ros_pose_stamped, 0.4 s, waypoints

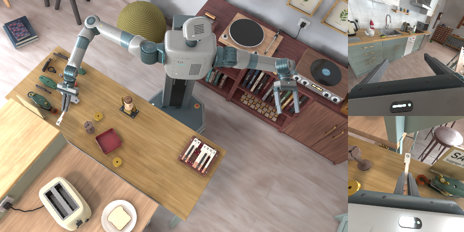R 311 -774 73, 64 -22 -73, -32 -95 0, 11. L 449 533 450, 94 12 -32, 23 -91 35, 128. Base. Camera 1186 -225 1945, -41 8 -91, 0 100 8
right_pose: {position: {x: 0.3114, y: -0.7744, z: 0.0729}, orientation: {x: 0.918, y: -0.150, z: 0.361, w: 0.062}}
right_gripper: {position: 0.0108}
left_pose: {position: {x: 0.4492, y: 0.5332, z: 0.4503}, orientation: {x: 0.786, y: 0.202, z: 0.579, w: 0.072}}
left_gripper: {position: 0.1280}
base: {forward: 0.0000, left: 0.0000, turn_left: 0.000}

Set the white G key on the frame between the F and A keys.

right_pose: {position: {x: 0.3357, y: -0.6981, z: 0.1475}, orientation: {x: 0.930, y: -0.026, z: 0.367, w: 0.010}}
right_gripper: {position: 0.0000}
left_pose: {position: {x: 0.4497, y: 0.5337, z: 0.4503}, orientation: {x: 0.786, y: 0.202, z: 0.579, w: 0.073}}
base: {forward: 0.0001, left: 0.0001, turn_left: 0.000}
